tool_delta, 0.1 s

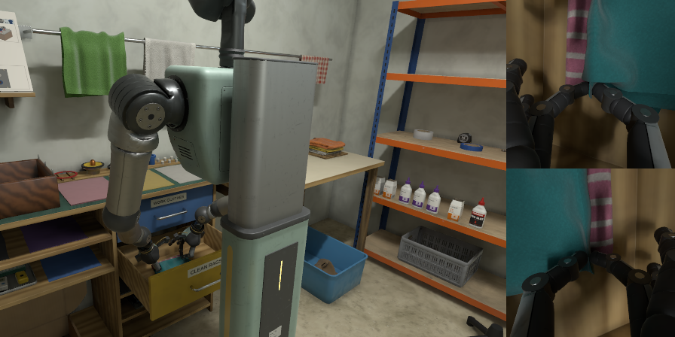R -271 833 1346, -41 91 10, -61 -35 71, 0, tips 0 -12 144, 23 78 145, 0 6 144, -23 78 145. L -368 836 1255, 8 86 51, 62 35 -70, 1, tips 0 11 144, 23 -78 145, 0 -8 145, -23 -78 145. Base. Camera 1286, 2 29 96, 100 -6 0

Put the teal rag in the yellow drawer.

R500500501494499498499t500507497i500499500m500494498r500499500 L499499502505500502499t500495498i500500500m500508497r500500500 B500500500
